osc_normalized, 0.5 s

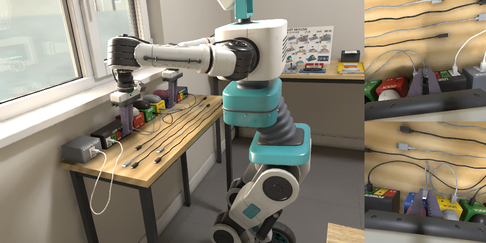R 484 -214 43, 12 -1 -99, 7 100 0, 15. L 511 167 42, 12 -1 -99, 8 100 0, 15. Base. Camera -148 1071 471, 39 -85 -36, -92 -38 -9

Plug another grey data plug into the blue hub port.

[0.039, -0.004, -0.001, 0.000, -0.022, 0.001, 1.00, 0.037, -0.004, -0.006, 0.000, -0.013, 0.011, 1.00, -0.002, 0.000, 0.000]
